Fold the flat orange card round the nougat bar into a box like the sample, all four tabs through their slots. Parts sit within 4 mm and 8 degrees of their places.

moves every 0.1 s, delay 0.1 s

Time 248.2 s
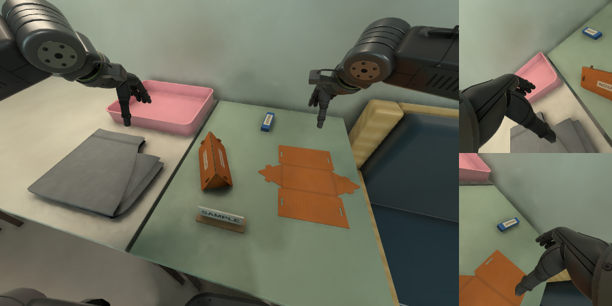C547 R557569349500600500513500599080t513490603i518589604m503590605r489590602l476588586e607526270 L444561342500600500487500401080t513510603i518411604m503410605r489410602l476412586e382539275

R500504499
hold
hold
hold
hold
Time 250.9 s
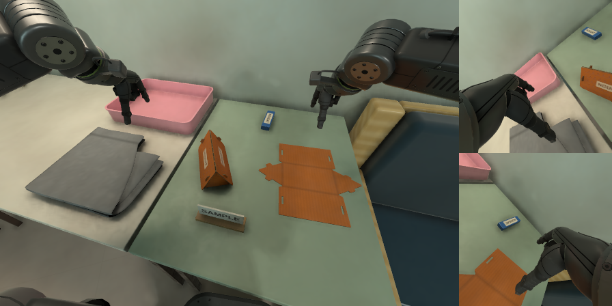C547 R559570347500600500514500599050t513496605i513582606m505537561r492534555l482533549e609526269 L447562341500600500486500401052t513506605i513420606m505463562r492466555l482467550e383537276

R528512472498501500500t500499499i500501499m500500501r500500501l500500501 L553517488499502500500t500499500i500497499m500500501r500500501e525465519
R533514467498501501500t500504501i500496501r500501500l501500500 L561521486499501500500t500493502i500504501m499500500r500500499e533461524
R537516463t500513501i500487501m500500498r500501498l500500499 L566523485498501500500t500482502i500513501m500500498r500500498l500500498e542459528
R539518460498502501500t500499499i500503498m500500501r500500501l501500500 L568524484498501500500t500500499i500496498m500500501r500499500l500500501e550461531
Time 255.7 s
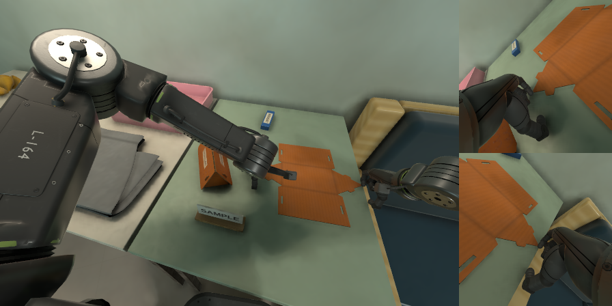C546 R592610312498600493519507598028t513511591i513568591m505537562r492534555l482533550e628552228 L519610326499600494481494402029t513489591i513432591m505463563r492466556l482467550e447529311

R496497500 L502498499
R496495500 L502496499
R496494501 L501494500
R494494507 L499494506e498494498
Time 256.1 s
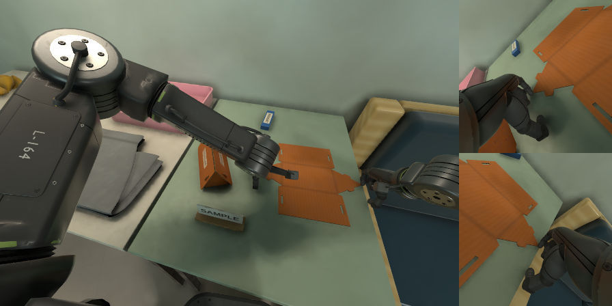C547 R591609312498600493520507598029t513511591i512570592m505537562r492534555l482533550e628552228 L519609326498600494482493402029t513489591i513432592m505463563r492466556l482467550e448529311

R491496514 L496495513
R488497523i500498499 L492497522
R485498529 L489499528i500502499
R485499530i501497499 L489499530
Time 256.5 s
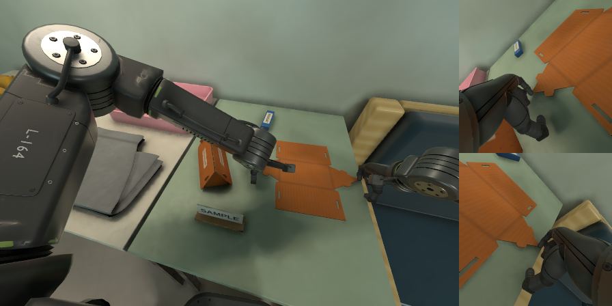C547 R589608318498600493520507598029t513511591i513569592m505537562r492534555l482533550e628550235 L517608332498600493482493402029t513489591i513432592m505463563r492466556l482467550e445528311

R486498527e492486534 L490499526
R489495519 L495495518
R491491511 L498492509i500502499
Ri501498499 L501492503
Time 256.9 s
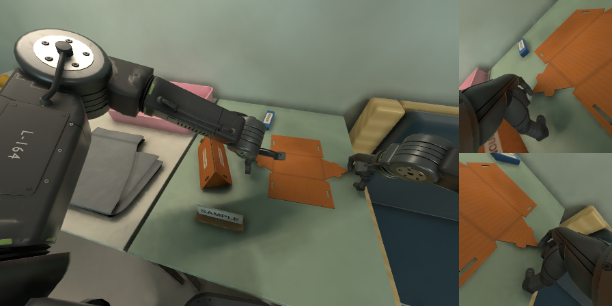C547 R587607324498600493520507598028t513511591i513568592m505537562r492534555l482533550e626546243 L514608338498600493482493402029t513489591i513432592m505463563r492466556l482467550e442529311

R495494501
hold
hold
Li500501499
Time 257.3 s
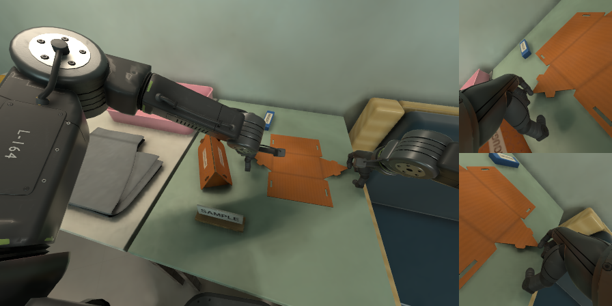C547 R586606324498600493520507598028t513511591i513568591m505537562r492534555l482533550e626546243 L515606338498600494482493402028t513489591i513433591m505463563r492466556l482467550e442529311

hold
L502498498
R495495500 L503494498
R493490500 L505490497
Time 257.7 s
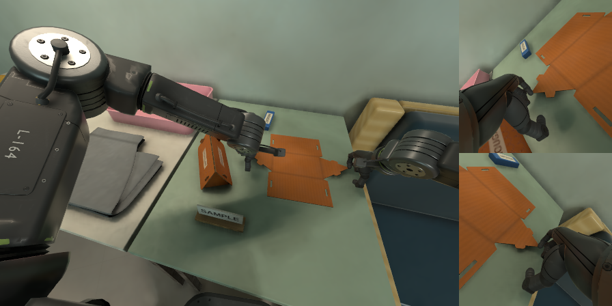C547 R586606324498600493520507598028t513511591i513568591m505537562r492534555l482533550e626546243 L515606338499600494482494402029t513489591i513432591m505463563r492466556l482467550e442529311

R491485501 L507486497i500501500
R488483501 L510483497
R486483502500498500500 L512482496
R483483502500497500500i500498501 L515482496499503500500i500501501
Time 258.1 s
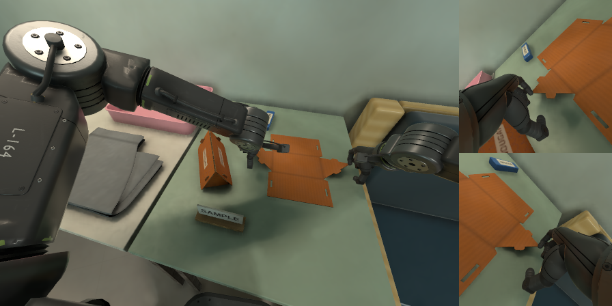C546 R584601325498600494520506598028t513511591i513567590m505537562r492534555l482533550e625544244 L517601338499600494482494402029t513489591i513432590m505463563r492466556l482467550e443526310

R481484503499494500500 L517484496499506500500e510492497
R480485503499491500500 L518486496499509500500
R478488503499488500500i500499502 L520488495499512500500
R478491503499487501500 L521490495499513499500
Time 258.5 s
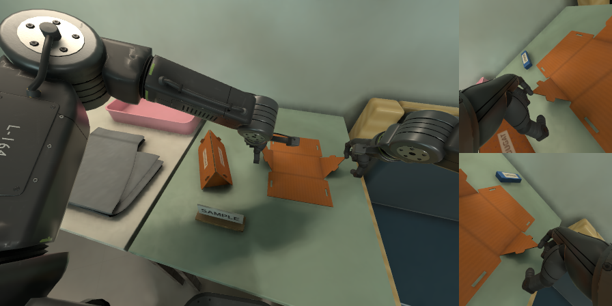C546 R579595326499600494514506599027t513511591i513566590m505537562r492534555l482533550e624542247 L522596338498600494476494403028t513489591i513433590m505463563r492466556l482467550e446524310

R478494504499486504500 L522494495498514496500i500500502
R478497504499486508500 L522497495496514492500
R479502504499486514500i500502503 L521501496494514487500i500500503
R480506504499487518500 L519506496492513484500i500499503
